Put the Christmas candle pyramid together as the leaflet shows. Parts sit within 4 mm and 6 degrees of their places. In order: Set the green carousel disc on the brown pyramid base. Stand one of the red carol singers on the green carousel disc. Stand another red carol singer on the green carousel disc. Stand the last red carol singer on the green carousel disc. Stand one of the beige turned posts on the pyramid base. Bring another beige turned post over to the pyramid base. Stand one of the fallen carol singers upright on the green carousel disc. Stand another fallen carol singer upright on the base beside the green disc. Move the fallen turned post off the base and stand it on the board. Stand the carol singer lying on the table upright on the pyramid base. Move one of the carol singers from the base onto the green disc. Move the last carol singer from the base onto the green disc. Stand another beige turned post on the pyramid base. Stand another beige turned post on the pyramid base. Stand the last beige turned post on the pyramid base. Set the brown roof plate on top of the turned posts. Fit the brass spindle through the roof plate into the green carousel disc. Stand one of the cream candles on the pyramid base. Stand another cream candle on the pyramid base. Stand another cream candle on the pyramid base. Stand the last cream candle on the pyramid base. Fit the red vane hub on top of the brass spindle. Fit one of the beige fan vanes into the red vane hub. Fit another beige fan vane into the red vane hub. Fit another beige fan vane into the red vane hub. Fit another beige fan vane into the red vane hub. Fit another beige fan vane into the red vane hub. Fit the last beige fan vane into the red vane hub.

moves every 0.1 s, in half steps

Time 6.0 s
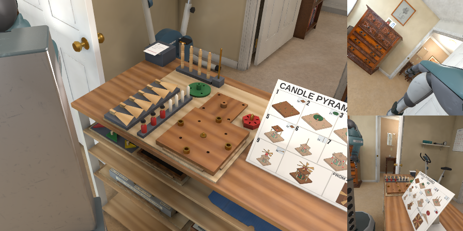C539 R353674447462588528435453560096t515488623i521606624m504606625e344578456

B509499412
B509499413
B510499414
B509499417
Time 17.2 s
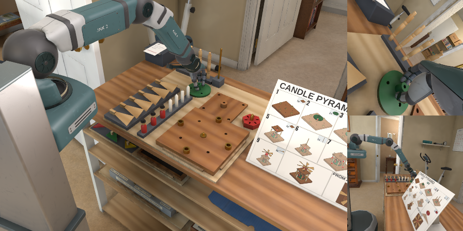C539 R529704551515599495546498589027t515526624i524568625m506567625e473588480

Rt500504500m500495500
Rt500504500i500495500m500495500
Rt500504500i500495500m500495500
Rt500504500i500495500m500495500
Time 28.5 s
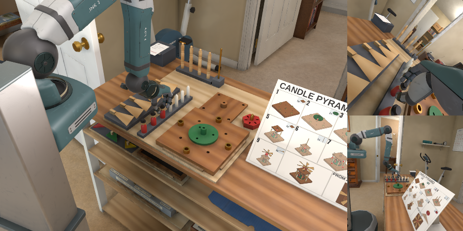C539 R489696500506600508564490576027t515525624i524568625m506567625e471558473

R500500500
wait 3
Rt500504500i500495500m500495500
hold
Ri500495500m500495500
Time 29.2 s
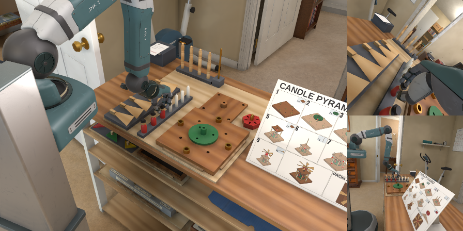C539 R489696500506600508564490576020t515529624i524563625m506563625e471558473

Rt500503500i500495500m500495500
Rt500503500i500495500m500495500
Rt500503500i500495500m500495500
Rt500503500i500495500m500495500
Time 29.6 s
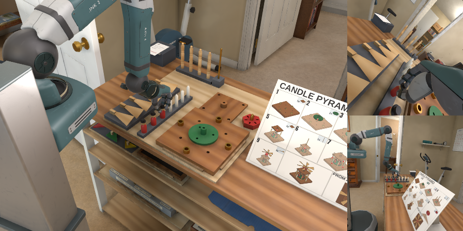C539 R489696500506600508564490576012t515531624i524558626m506558625e471558473

Rt500504500i500495500m500495500
Rt499500500i500499500m500499500
Rt500504499i499498499m500499499
Rt501508498i499497498m500497498
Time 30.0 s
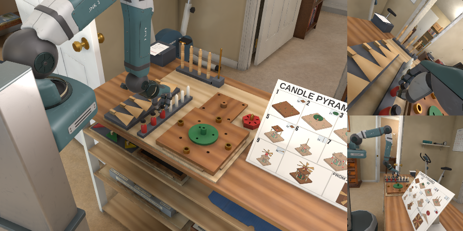C539 R489695500506600508564490576010t515531624i524557626m506556626e471558473

hold
Rt501509498i499495499m500496498
hold
hold
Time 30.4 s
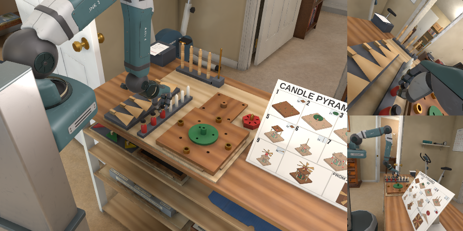C539 R489695500506600508564490576009t515533624i524556626m507556625e471558473

hold
R500476500
R503452497
R515436481500506500500
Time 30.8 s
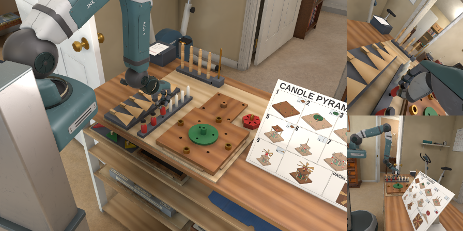C539 R489689500507600508565490576009t515532624i524556626m507556625e470553472

R531436464500512500500
R551444443499520501500
R564456429497524503500
R573472420497528503500
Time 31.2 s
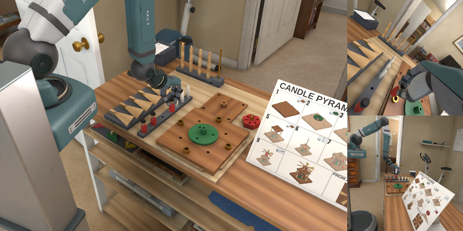C539 R500679488506600506575491565009t515532624i524556626m507556625e472541460

R577484416499528501500
R577500413499530501500
R574512416499528501500
R560532430499522501500
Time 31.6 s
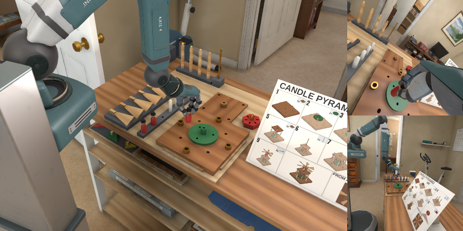C539 R515679471506600504587493549009t515532624i524556626m507556625e479540449

R544546451497514500500
R523542472497508500500
R508528488
R501514496
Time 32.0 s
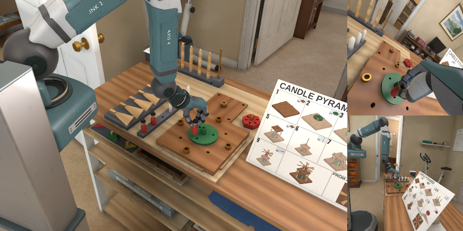C539 R519687467505600503589494545009t515532624i524556626m507556625e486547446

hold
R500502500
hold
R500500500
hold
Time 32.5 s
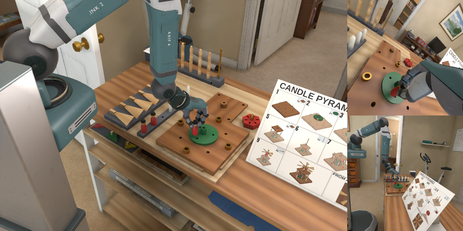C539 R519687466506600503589494545009t515532624i524556626m507556625e487548446

hold
R501502501503504503500
R501506501504508504500
R500508500
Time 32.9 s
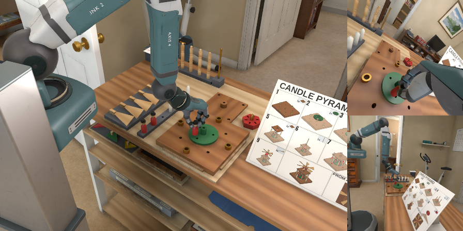C539 R519688467504600505591495542009t515532624i524556626m507556625e487549446

R500506500
R500504500
R500504500
hold
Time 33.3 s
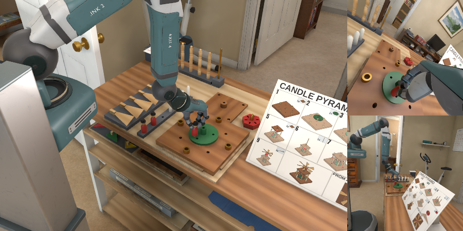C539 R519689467504600505591495542009t515532624i524556626m507556625e487550446

R500502500
hold
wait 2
R500498500
hold
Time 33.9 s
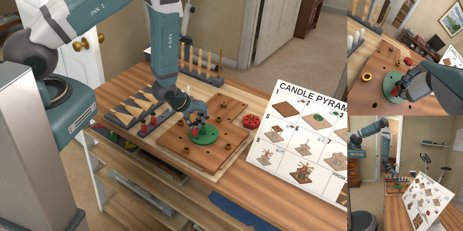C539 R519689467504600505591495542009t515532624i524556626m507556625e487550446

R500496500
R500494500
hold
hold
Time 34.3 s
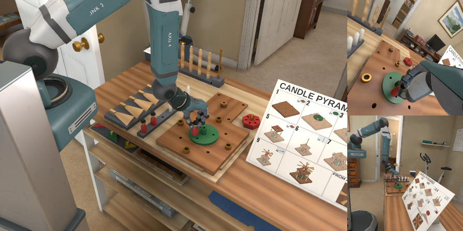C539 R519688467504600505591495542009t515532624i524556626m507556625e487549446

hold
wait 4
Rt502508497m499497499
R499500501
R499502501
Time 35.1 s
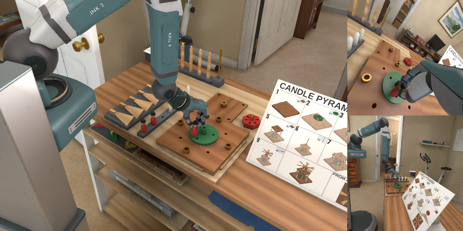C539 R519688467504600505591495542008t516533624i524556626m506556625e487549446

R499504501
R501504501t501506499i500496498m500498499
R501504501
R500504500
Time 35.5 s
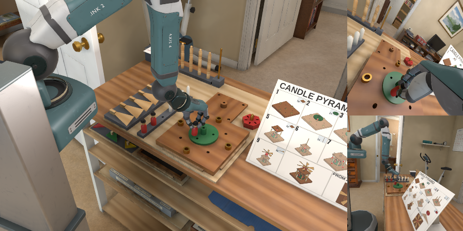C539 R519689467504600505591495542008t516532624i525556625m506556625e487550447

Ri499497499
hold
R500500500
hold
hold
